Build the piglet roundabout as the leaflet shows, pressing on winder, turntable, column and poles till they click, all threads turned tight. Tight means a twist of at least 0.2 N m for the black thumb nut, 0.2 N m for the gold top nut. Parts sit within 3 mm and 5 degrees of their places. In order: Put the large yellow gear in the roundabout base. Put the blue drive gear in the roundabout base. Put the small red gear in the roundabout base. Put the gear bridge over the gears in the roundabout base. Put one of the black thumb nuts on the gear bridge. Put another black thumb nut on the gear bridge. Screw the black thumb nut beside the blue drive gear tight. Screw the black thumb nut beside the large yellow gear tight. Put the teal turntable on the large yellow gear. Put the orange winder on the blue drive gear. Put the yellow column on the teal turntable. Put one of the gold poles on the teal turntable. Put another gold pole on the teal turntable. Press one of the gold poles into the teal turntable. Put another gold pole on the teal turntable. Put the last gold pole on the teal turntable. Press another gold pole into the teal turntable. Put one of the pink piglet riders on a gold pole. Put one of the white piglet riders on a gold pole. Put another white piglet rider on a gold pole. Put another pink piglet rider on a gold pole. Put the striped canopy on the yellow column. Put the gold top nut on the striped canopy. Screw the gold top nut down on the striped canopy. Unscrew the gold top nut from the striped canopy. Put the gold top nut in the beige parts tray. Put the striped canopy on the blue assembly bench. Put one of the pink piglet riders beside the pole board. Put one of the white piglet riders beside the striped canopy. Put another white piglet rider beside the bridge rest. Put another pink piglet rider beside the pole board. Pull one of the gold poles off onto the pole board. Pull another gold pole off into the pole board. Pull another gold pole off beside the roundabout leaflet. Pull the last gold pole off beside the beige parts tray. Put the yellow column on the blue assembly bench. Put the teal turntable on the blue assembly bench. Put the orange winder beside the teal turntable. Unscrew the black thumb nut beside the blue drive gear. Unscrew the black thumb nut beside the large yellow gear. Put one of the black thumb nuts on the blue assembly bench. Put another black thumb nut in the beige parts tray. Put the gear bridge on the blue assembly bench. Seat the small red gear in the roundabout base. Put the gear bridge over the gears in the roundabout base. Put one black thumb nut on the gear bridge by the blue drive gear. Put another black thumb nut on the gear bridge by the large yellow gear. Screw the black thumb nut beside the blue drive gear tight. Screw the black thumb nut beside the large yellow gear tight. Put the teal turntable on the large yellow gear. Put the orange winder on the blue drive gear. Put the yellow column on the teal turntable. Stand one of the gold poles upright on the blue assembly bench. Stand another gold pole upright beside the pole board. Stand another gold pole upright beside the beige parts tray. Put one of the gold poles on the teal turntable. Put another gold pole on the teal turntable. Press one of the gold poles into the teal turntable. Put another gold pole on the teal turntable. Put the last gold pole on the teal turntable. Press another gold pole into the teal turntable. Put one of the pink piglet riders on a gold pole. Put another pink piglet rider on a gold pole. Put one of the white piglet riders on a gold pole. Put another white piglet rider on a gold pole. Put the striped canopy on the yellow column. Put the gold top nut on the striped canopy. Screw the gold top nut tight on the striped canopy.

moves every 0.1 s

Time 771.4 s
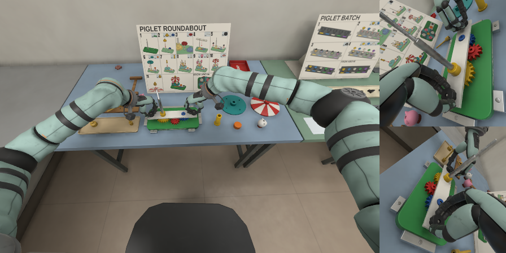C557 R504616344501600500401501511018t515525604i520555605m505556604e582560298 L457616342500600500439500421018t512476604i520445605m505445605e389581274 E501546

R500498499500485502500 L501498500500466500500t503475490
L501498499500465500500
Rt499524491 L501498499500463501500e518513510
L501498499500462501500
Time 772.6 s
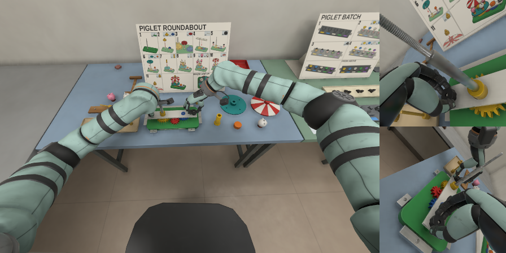C557 R504615344500600500400500498019t512524604i520554605m506556605e581561298 L457616342500600500552500414018t512476604i520445605m504445605e408591282 E501546

R500498500500503500500t500507498i500498499m500497499 L500498499500502500500t501491498i499504499m500505499
R500498500500507500500t501500500i500501500m500501500 L500498499500506500500t500501500i500499500m500499500
R500498500500522499500t500499500i500501500 L500499499500522500500t500501500
R500499500500541499500t500498500i500502500m500501500 L500499499499540500500t500501500i500499500m500498500
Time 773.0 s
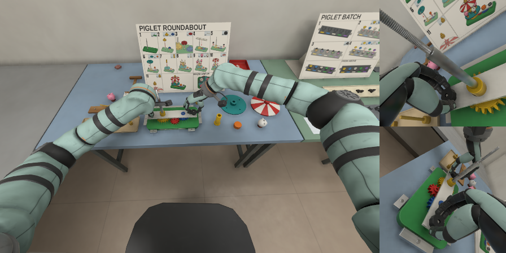C557 R504615344501600500401501515022t513522604i521556605m506558605e583559297 L457616342500600500537500407022t512478604i520444605m504444605e404589281 E501546

R500499498500548500500t500498500i500502500m500502500 L500499498499549500500t500501500i500498500m500498500
R500498497500548500500t500496500i500503500m500504500e502486501 L500498498500549499500t499504500i500495500m500496500
R499498498500549500500i500503500m500503500e495503501 L500498499500550499500t500505500i500495500m501496500
R500498499501551500500t500498500i500502500 L499498500500552499500t500503500
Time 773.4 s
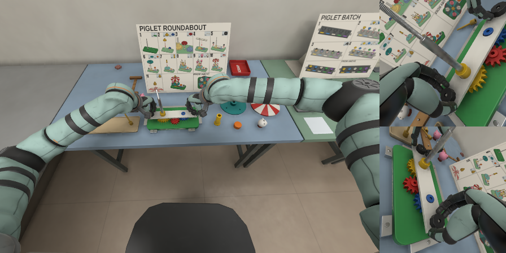C557 R504616344501600499437501577029t512519604i521559605m506561605e585554298 L457616342498600499464499407029t512481604i520440605m504440605e391582275 E501546

R500498500501553500500t500498500 L499498500500552499500i500499500m501499500
R500498500501553500500i499500500 L500498500500552499500
R500498500501539499500t500499500 L500497500500538498500i500501500
R500498499501517499500 L501497499500517498500
